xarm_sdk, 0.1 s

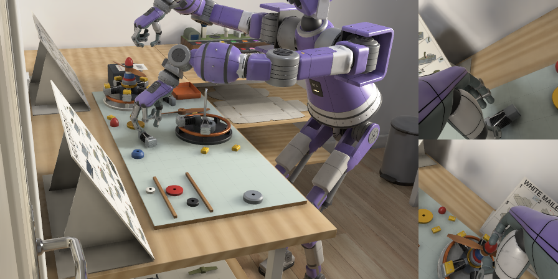R 520 -372 214, 0 1 -100, 98 -18 0, 12, tips 17 28 107, 18 66 108, 7 44 74, -10 40 66. L 695 -84 71, -1 0 -100, -100 4 1, 40, tips 15 -20 124, 24 -74 126, 6 -74 126, -10 -40 66. Base. Camera 1420 1081 675, -58 -70 -43, -79 62 6
right.set_servo_cartesian([519.9, -372.4, 213.9, -180.0, -0.3, 79.9])
right.set_gripper_position(105)
right.move_thumb(17.2, 28.1, 106.6)
right.move_index(17.5, 66.0, 107.6)
right.move_middle(6.6, 43.9, 74.2)
right.move_ring(-10.0, 40.2, 65.7)
left.set_servo_cartesian([694.9, -84.3, 70.8, 179.4, -0.1, -92.6])
left.set_gripper_position(351)
left.move_thumb(14.8, -19.6, 124.5)
left.move_index(24.1, -74.1, 125.8)
left.move_middle(6.2, -74.5, 125.5)
left.move_ring(-10.4, -40.4, 65.7)
base.move(0.0, 0.0, 0.0)

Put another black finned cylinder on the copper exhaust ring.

right.set_servo_cartesian([519.7, -372.4, 213.9, -180.0, -0.4, 79.9])
right.move_thumb(17.2, 28.0, 106.6)
right.move_index(17.5, 65.9, 107.6)
right.move_middle(6.6, 43.8, 73.8)
right.move_ring(-10.0, 40.2, 65.8)
left.set_servo_cartesian([698.0, -85.0, 69.3, 179.9, 0.1, -92.5])
left.set_gripper_position(355)
left.move_thumb(14.7, -19.7, 124.4)
left.move_middle(6.2, -75.0, 125.5)
left.move_ring(-10.4, -40.4, 65.8)
base.move(-0.1, 0.2, 0.0)
